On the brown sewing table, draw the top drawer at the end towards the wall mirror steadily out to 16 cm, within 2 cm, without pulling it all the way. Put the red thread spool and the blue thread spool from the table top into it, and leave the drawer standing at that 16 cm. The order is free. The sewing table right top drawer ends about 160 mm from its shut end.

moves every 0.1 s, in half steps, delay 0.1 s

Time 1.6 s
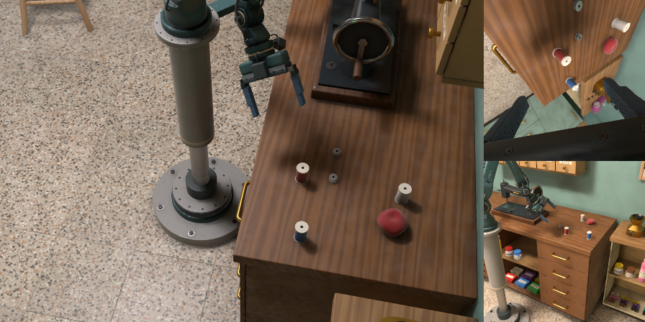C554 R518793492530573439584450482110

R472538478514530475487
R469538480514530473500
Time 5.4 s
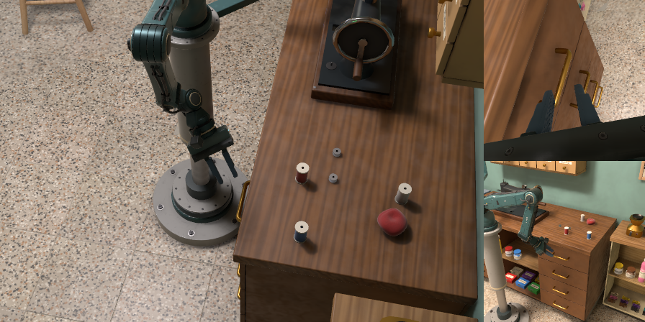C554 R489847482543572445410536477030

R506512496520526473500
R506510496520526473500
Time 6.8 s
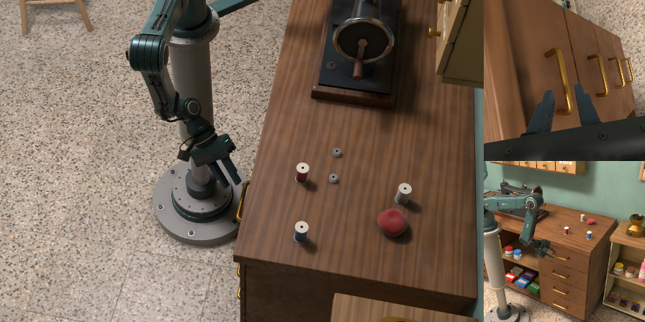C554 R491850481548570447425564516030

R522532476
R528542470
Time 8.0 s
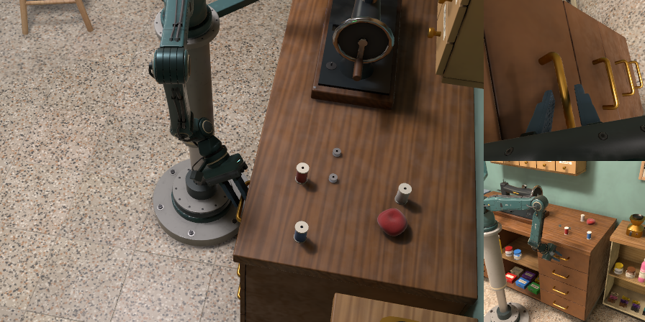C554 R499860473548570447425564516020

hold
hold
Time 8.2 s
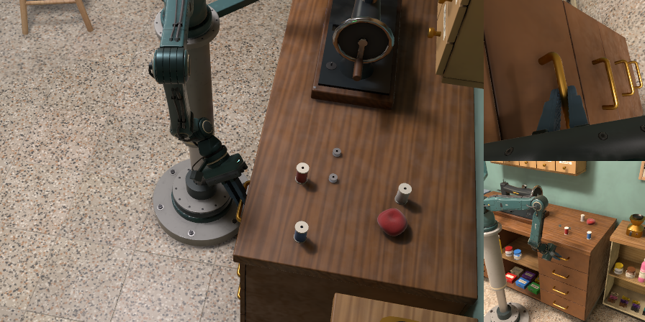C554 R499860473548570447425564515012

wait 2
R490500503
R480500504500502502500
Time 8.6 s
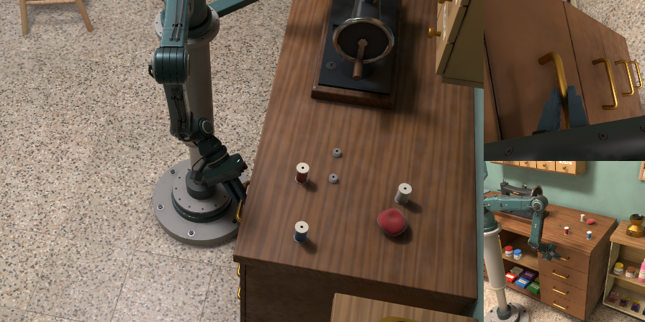C554 R498860473548570447425564515012

R463500509502502504500
R453500510502502506500
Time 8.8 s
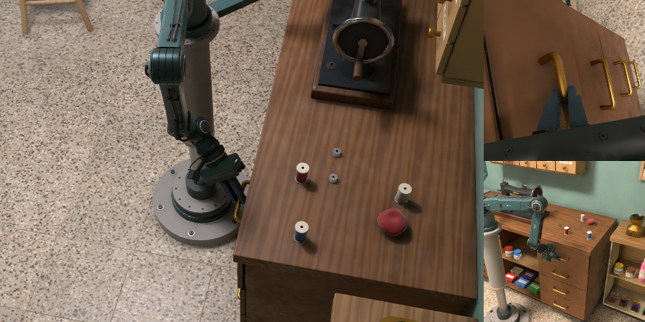C554 R497860473548570447424564515012

R443502514503500508500
R439502513503500510500
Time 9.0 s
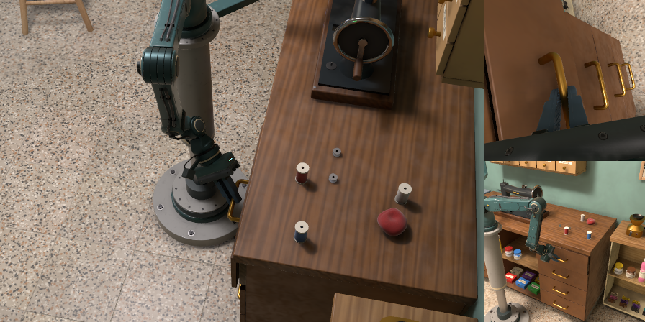C554 R490860475546571447423562516012

R439502513503500510500
R439502513503502510500
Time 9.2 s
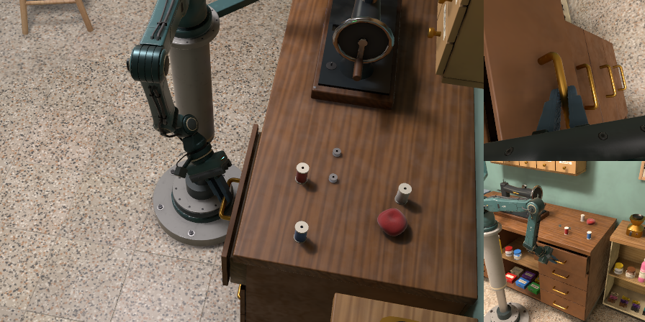C554 R485860476544573448421559516012

R439502513503502510500
R439502513503502510500
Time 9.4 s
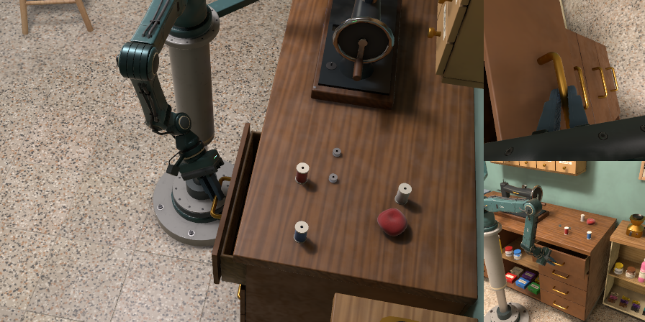C554 R479860477542574448419557516012

R439502513503500510500
R439502513503500510500
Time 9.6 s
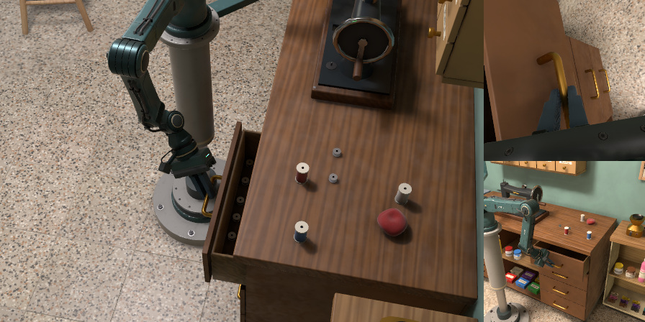C554 R473860478540576448418554517012

R439502513503502510500
R441502511503502508500
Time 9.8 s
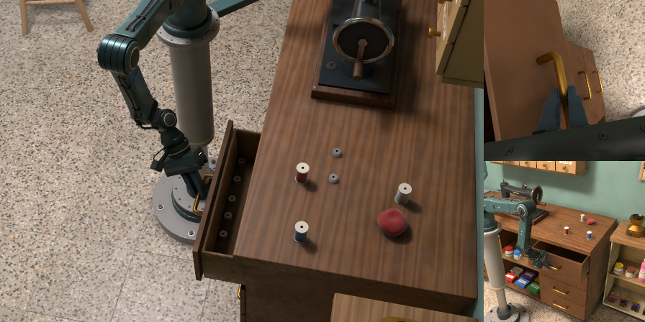C554 R467860480537577449416552517012

R449502510503502508500
R455502509501502508500
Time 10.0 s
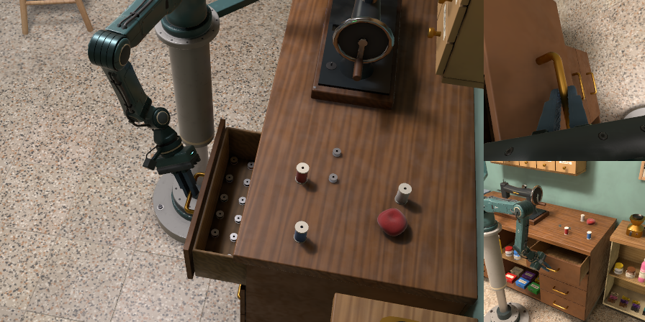C554 R462860481536579449415550517012

R467502508502502506500
R476502504
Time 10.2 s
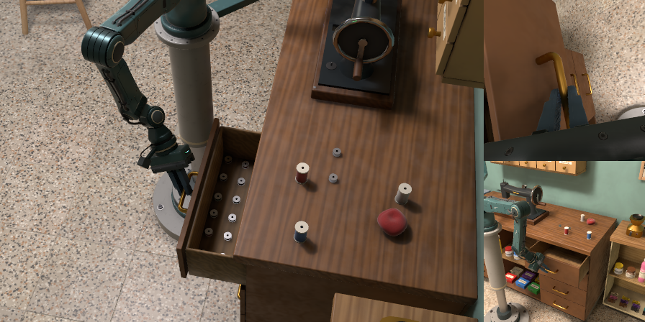C554 R459860481534579449414548518012

R488502503502500502500
hold
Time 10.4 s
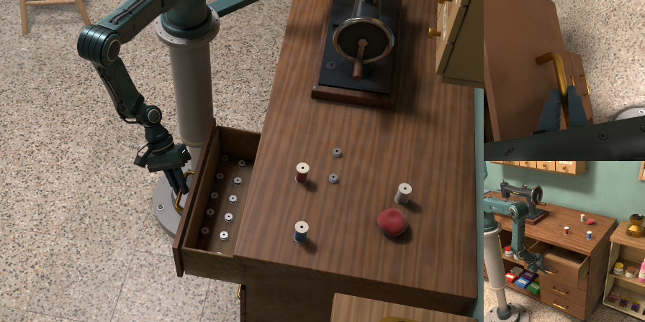C554 R457860482534579449414548518012

hold
R500502500
hold
R500502500502500502518
hold
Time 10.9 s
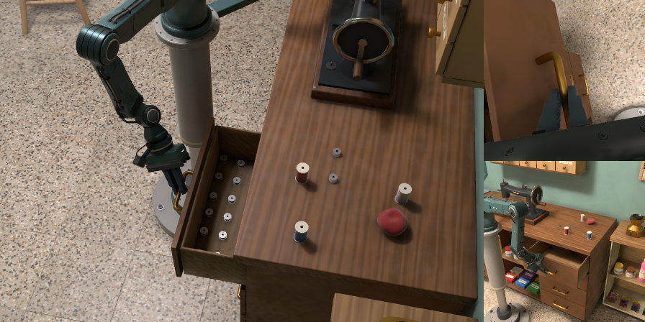C554 R457860482534580450414548518012

hold
hold
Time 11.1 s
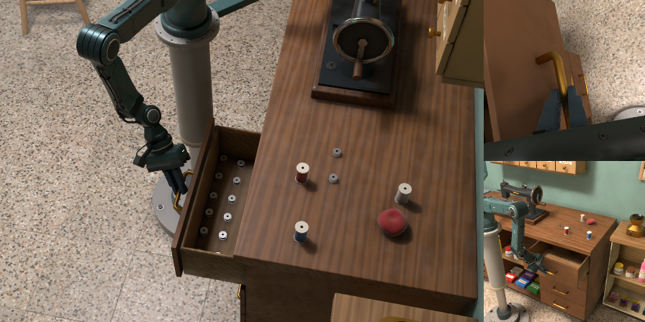C554 R457860482533580450414547518012

hold
hold
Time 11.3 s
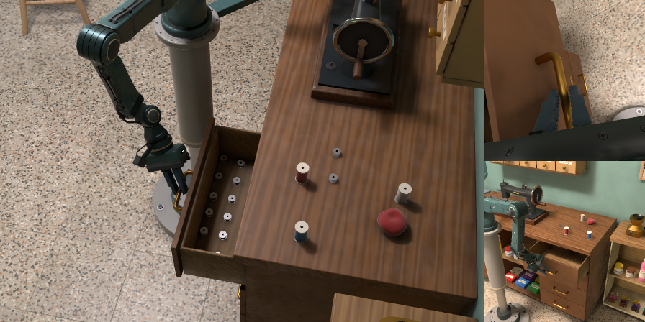C554 R457861482533580450413547518030

R498492504
R491476513
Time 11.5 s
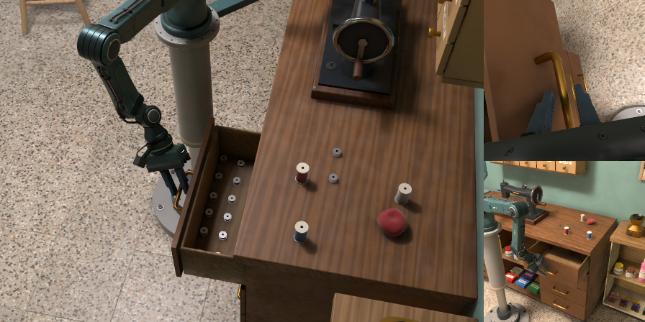C554 R457861482533580450413547518030

R482458523498504502500
R474444524493510510500
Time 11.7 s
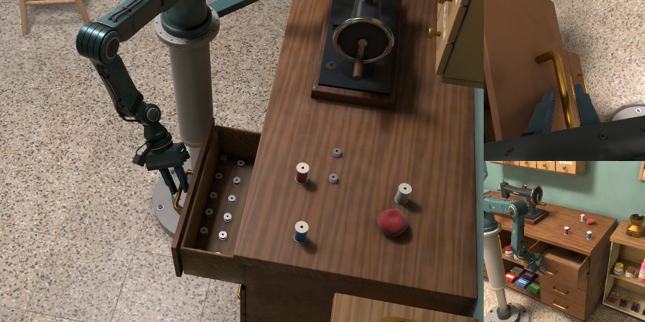C554 R456858483533580450413547518030

R475426512489516515500
R487408493482516521500
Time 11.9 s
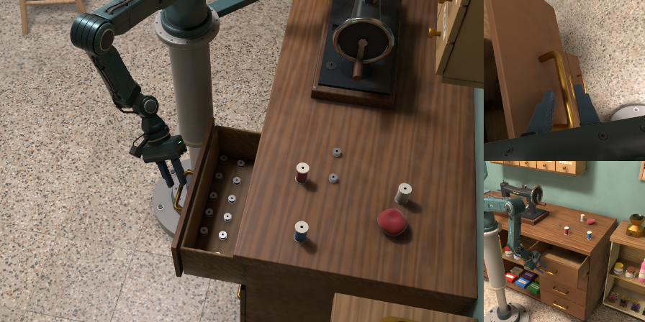C554 R454854485530580448413545520030

R514404477480510523509
R552416470482498521500
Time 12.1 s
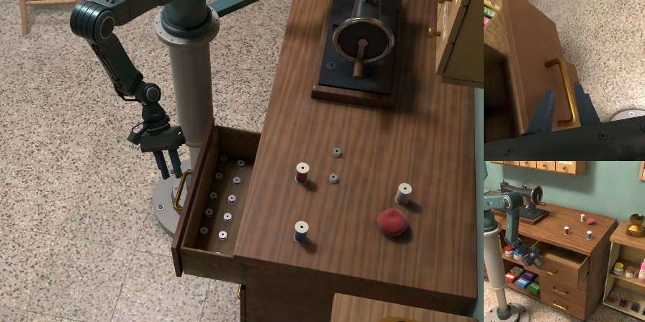C554 R452843485519578441411539523030

R587432471485488519515
R606444476487480517500
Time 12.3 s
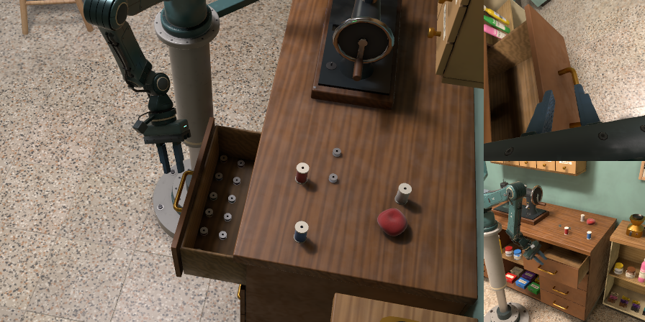C554 R458835482515576437408534519030

R612452483487476515521
R615454487487474513500
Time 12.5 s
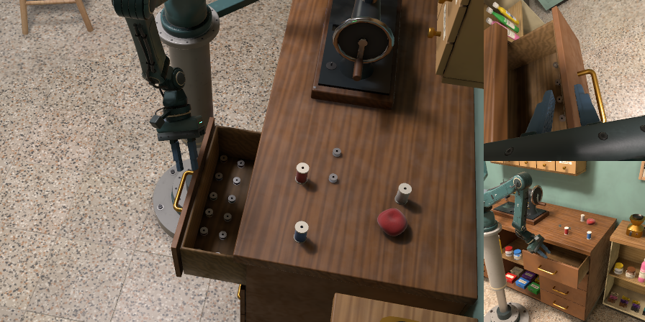C554 R466831480515574435406530513030

R615454491487474513511
R615454495485474511500
